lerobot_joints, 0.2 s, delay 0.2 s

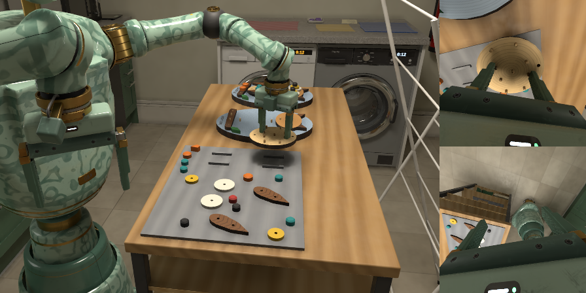R joints 128 52 -103 99 -112 121 -135, 481 -284 267, 0 0 -100, -65 -76 0, 110. L joints 111 58 -113 90 125 -93 142, 519 374 96, 1 -1 -100, 100 -10 1, 69. Torso joints 308. Base. Camera 912 -631 594, -44 77 -45, 87 49 -2
{"right_j1.pos": 127.7, "right_j2.pos": 51.8, "right_j3.pos": -102.6, "right_j4.pos": 98.6, "right_j5.pos": -112.3, "right_j6.pos": 120.8, "right_j7.pos": -135.0, "right_grip.pos": 100, "left_j1.pos": 111.4, "left_j2.pos": 58.1, "left_j3.pos": -112.6, "left_j4.pos": 90.2, "left_j5.pos": 124.9, "left_j6.pos": -93.3, "left_j7.pos": 142.5, "left_grip.pos": 63, "t1.pos": 307.7, "forward.pos": 0.0, "left.pos": 0.0, "turn_left.pos": 0.0}

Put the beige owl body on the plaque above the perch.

{"right_j1.pos": 127.7, "right_j2.pos": 51.8, "right_j3.pos": -102.7, "right_j4.pos": 98.6, "right_j5.pos": -112.3, "right_j6.pos": 120.8, "right_j7.pos": -135.0, "right_grip.pos": 100, "left_j1.pos": 114.8, "left_j2.pos": 75.8, "left_j3.pos": -112.3, "left_j4.pos": 97.5, "left_j5.pos": 123.8, "left_j6.pos": -99.5, "left_j7.pos": 136.4, "left_grip.pos": 54, "t1.pos": 307.7, "forward.pos": -0.1, "left.pos": 0.0, "turn_left.pos": 0.0}
